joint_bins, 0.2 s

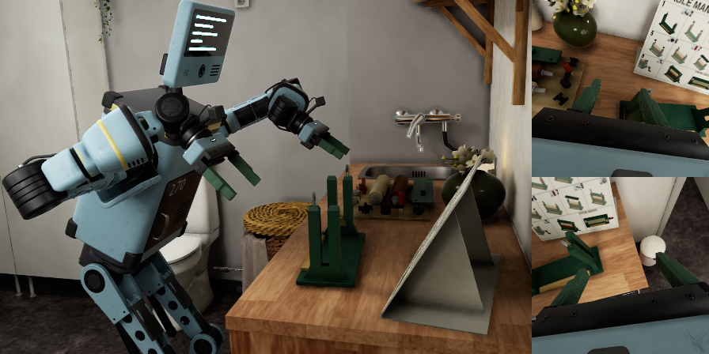R joints 143 91 -89 126 -102 79 41, 464 -442 1140, 70 -5 -71, -8 -100 0, 110. L joints 138 24 -99 112 -126 78 90, 582 49 1122, 82 -6 -57, -7 -100 0, 62. Torso joints 417. Base. Camera 837 -1419 1381, -31 93 -21, 95 30 -6

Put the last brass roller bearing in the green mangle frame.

128 128 128 128 128 128 128 255 125 167 126 148 124 101 101 144 128 128 128 128
